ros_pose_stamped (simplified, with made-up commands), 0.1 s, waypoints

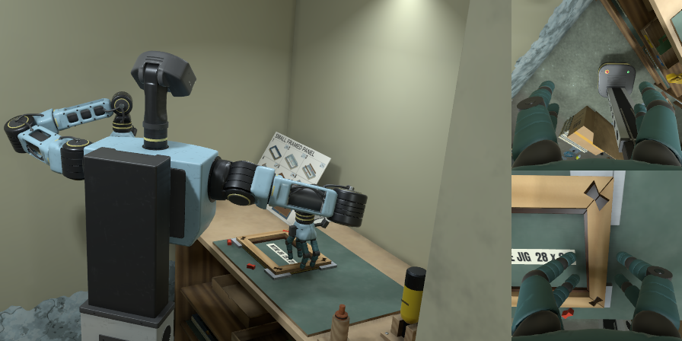R 394 -354 46, 1 0 -100, -72 -70 0, 54, tips 19 -35 131, 19 35 131, -19 34 131, -19 -34 131. L 333 240 280, 0 0 -100, 0 -100 0, 112, tips 19 66 131, 19 -66 131, -19 -66 131, -19 66 131. Base. Camera -1313 -617 886, 92 23 -30, 26 -96 6
right_pose: {position: {x: 0.3945, y: -0.3538, z: 0.0463}, orientation: {x: -0.921, y: 0.389, z: -0.003, w: 0.001}}
right_gripper: {position: 0.0538}
right_thumb: {thumb_x: 0.0187, thumb_y: -0.0353, thumb_z: 0.1307}
right_index: {index_x: 0.0186, index_y: 0.0347, index_z: 0.1310}
right_middle: {middle_x: -0.0186, middle_y: 0.0344, middle_z: 0.1307}
right_ring: {ring_x: -0.0186, ring_y: -0.0340, ring_z: 0.1307}
left_pose: {position: {x: 0.3334, y: 0.2395, z: 0.2796}, orientation: {x: -1.000, y: 0.000, z: 0.001, w: 0.001}}
left_gripper: {position: 0.1117}
left_thumb: {thumb_x: 0.0186, thumb_y: 0.0661, thumb_z: 0.1310}
left_index: {index_x: 0.0186, index_y: -0.0661, index_z: 0.1310}
left_middle: {middle_x: -0.0186, middle_y: -0.0661, middle_z: 0.1310}
left_ring: {ring_x: -0.0186, ring_y: 0.0662, ring_z: 0.1310}
base: {forward: 0.0000, left: 0.0000, turn_left: 0.000}

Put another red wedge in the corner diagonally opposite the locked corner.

right_pose: {position: {x: 0.3401, y: -0.2270, z: 0.0731}, orientation: {x: -0.988, y: 0.156, z: 0.001, w: 0.002}}
right_gripper: {position: 0.0623}
right_thumb: {thumb_x: 0.0187, thumb_y: -0.0394, thumb_z: 0.1307}
right_index: {index_x: 0.0186, index_y: 0.0391, index_z: 0.1312}
right_middle: {middle_x: -0.0186, middle_y: 0.0388, middle_z: 0.1309}
right_ring: {ring_x: -0.0186, ring_y: -0.0396, ring_z: 0.1306}
left_pose: {position: {x: 0.3327, y: 0.2400, z: 0.2798}, orientation: {x: -1.000, y: 0.000, z: 0.000, w: 0.000}}
base: {forward: 0.0001, left: 0.0000, turn_left: 0.000}
